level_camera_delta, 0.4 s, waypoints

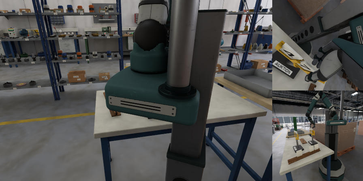R 152 272 906, -25 94 22, 12 25 -96, 22, tips 15 4 125, 21 41 115, 5 42 112. Base. Camera 552, 0 39 92, 100 1 0

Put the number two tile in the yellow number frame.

R468481507512447518501t500500500i500500500m500499500 B500500500
